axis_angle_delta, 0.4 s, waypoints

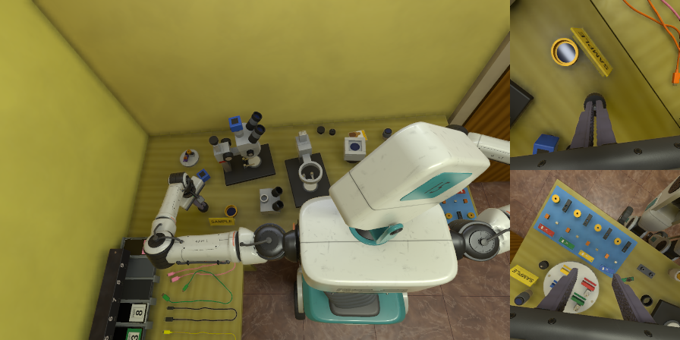R 339 -280 187, 0 0 -100, -43 90 0, 68. L 310 591 59, 0 0 -100, -87 49 0, 6. Base. Camera -135 156 1240, 45 15 -88, 2 -99 -16

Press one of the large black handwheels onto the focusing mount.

right position: 0.0 0.0 0.0; rotation: 0.87 -0.49 -0.10 0.3
left position: 0.1 0.0 1.0; rotation: 0.20 0.26 -0.94 0.8; gripper: 0.0
base: 0.0 0.0 0.0
